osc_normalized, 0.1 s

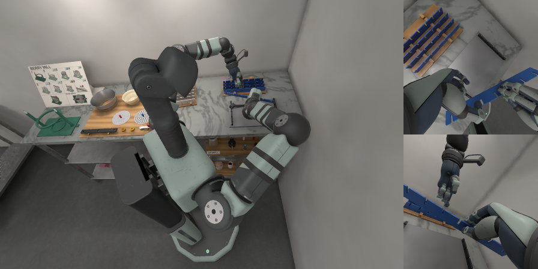R 528 185 181, 33 47 -82, 75 39 53, 0, tips 12 33 104, 20 45 106, 5 46 105, -9 35 50. L 527 264 192, -35 -83 -43, -47 -24 85, 29, tips 13 -11 91, 13 -68 91, 5 -37 62, -8 -34 55. Base. Camera 20 -328 862, 21 55 -81, 85 -51 -13

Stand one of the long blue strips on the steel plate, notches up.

[0.000, 0.000, 0.000, 0.000, 0.000, 0.000, 1.00, 0.000, 0.000, 0.000, 0.000, 0.000, 0.000, 0.000, 0.000, 0.000, 0.000, 0.000, 0.000, 0.029, 0.068, 0.032, -0.003, 0.003, 0.002, 0.28, 0.000, 0.000, 0.000, 0.000, 0.000, 0.000, 0.000, 0.000, 0.000, 0.000, 0.000, 0.000, 0.000, 0.000, 0.000]
